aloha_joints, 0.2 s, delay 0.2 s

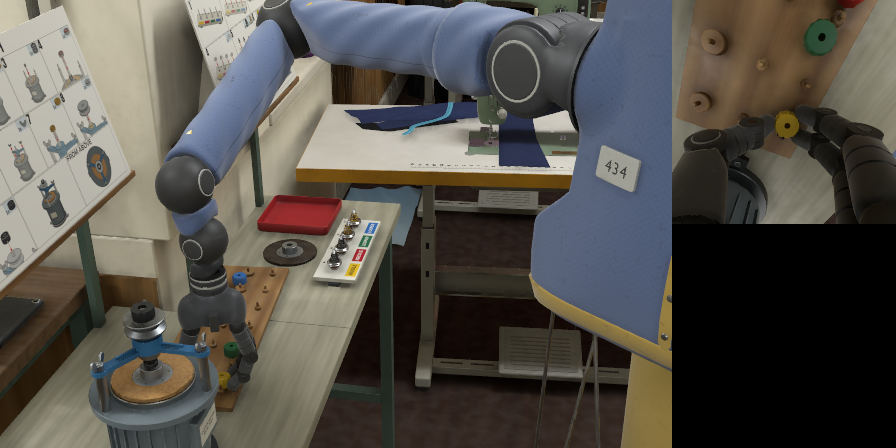R joints 4 89 -28 121 -71 -14 -33, 445 -596 33, -1 -1 -100, -89 46 0, 18, tips 0 -20 176, 15 21 178, -15 20 178. Torso joints 747. Base. Camera 1063 538 936, -55 -71 -44, -78 63 -4
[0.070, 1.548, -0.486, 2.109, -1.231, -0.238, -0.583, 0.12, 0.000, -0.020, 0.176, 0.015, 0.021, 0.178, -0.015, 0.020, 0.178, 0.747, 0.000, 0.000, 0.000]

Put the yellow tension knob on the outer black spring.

[0.073, 1.566, -0.482, 2.121, -1.231, -0.223, -0.573, 0.02, 0.000, -0.003, 0.170, 0.015, 0.007, 0.173, -0.015, 0.009, 0.173, 0.747, 0.000, 0.000, 0.000]
